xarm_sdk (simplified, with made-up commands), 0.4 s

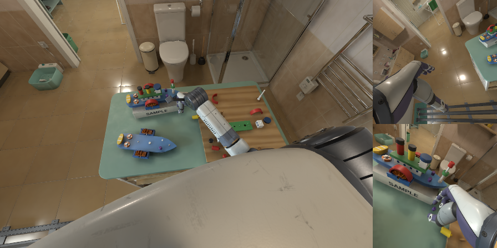R 543 -167 90, 5 22 -97, 98 -20 0, 16, tips 15 25 125, 15 68 126, 6 44 74, -10 40 66, -21 39 59. L 338 506 531, 0 0 -100, -100 0 0, 96, tips 15 12 123, 21 -106 124, 4 -106 125, -13 -107 122, -28 -104 102. Base. Head -23 60. Camera 111 -26 707, 46 -19 -87, -39 -92 0
right.set_servo_cartesian([543.5, -166.6, 90.2, 179.9, -13.1, 78.3])
right.set_gripper_position(140)
right.move_thumb(15.1, 25.2, 124.7)
right.move_index(15.2, 68.2, 125.8)
right.move_middle(6.2, 43.8, 74.2)
right.move_ring(-9.6, 40.1, 66.0)
right.move_little(-21.0, 39.3, 59.3)
left.set_servo_cartesian([337.5, 505.9, 531.4, -180.0, 0.0, -90.0])
left.set_gripper_position(850)
left.move_thumb(15.0, 12.0, 123.1)
left.move_index(21.1, -105.7, 124.2)
left.move_middle(3.9, -106.2, 125.3)
left.move_ring(-12.6, -106.9, 121.5)
left.move_little(-28.2, -104.4, 102.2)
base.move(0.0, 0.0, 0.0)
head.move(-23.0, 60.1)

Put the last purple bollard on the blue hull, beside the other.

right.set_servo_cartesian([568.1, -192.0, 70.6, 179.9, -14.6, 64.1])
right.move_thumb(15.3, 25.2, 124.7)
right.move_index(15.0, 68.4, 125.8)
right.move_middle(6.2, 43.2, 74.4)
right.move_ring(-9.7, 40.3, 66.0)
right.move_little(-21.5, 39.3, 58.5)
left.set_servo_cartesian([337.7, 505.8, 531.6, -180.0, 0.0, -90.0])
base.move(0.0, 0.1, 0.0)
head.move(-22.9, 60.0)
